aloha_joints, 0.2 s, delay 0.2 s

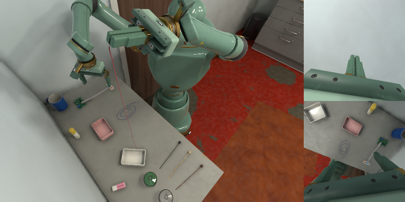R joints 4 135 12 105 164 -98 49, 423 -383 303, 0 0 -100, 0 -100 0, 110. L joints 136 -6 -79 46 -140 27 -116, 635 -156 699, 74 -61 29, -67 -71 21, 2. Torso joints 257. Camera 886 -51 876, -57 -8 -82, -15 99 0
[2.381, -0.113, -1.386, 0.799, -2.443, 0.465, -2.027, 0.02, 0.076, 2.358, 0.209, 1.834, 2.860, -1.704, 0.855, 1.00, 0.257]

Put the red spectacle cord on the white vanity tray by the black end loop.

[2.339, -0.173, -1.350, 0.717, -2.593, 0.398, -1.933, 0.00, 0.076, 2.358, 0.209, 1.834, 2.861, -1.704, 0.854, 1.00, 0.257]
